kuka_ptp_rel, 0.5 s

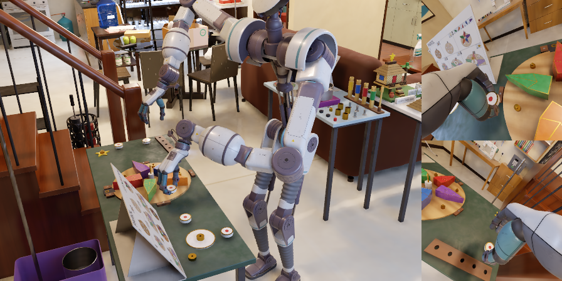R joints 30 113 -63 132 17 -29 95, 379 -541 964, 0 1 -100, 98 -21 0, 66, tips 21 15 154, 30 101 155, 6 101 154. L joints 55 22 -68 106 12 -97 81, 626 -38 877, 0 -1 -100, -96 -27 1, 36, tips 21 -29 153, 30 -85 155, 6 -86 155. Torso joints 547. Camera 1435 1262 1819, -56 -70 -43, -77 64 -3

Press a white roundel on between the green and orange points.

R: PTP_REL {A1 -0.11, A2 -0.10, A3 0.00, A4 0.01, A5 0.01, A6 -0.13, A7 -0.06}
R: GRIP(66.2)
L: PTP_REL {A1 -0.84, A2 -4.93, A3 -2.26, A4 -2.80, A5 -2.57, A6 -1.22, A7 2.11}
L: GRIP(21.1)
